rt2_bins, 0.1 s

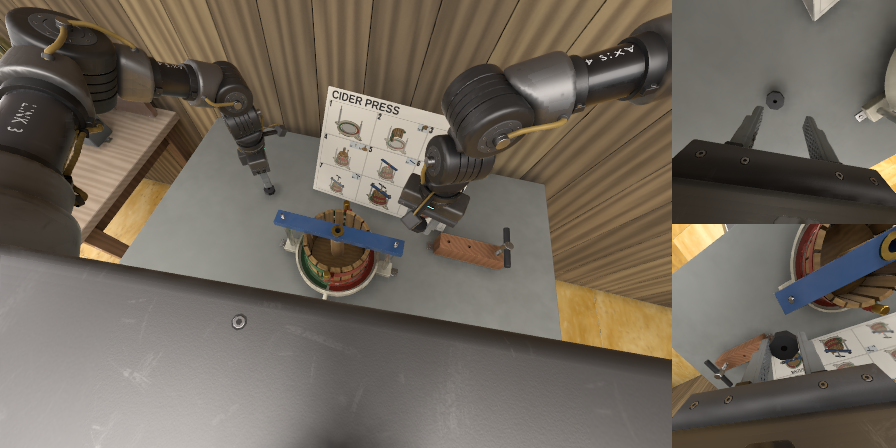R 396 -122 997, 0 -1 -100, 34 94 -1, 36. L 559 303 865, -1 -3 -100, -88 -47 2, 56. Base. Camera 114 12 1498, 45 7 -89, 17 -99 0

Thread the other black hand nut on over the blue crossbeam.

0 120 135 126 128 128 134 255 130 131 118 130 128 131 125 128 128 128
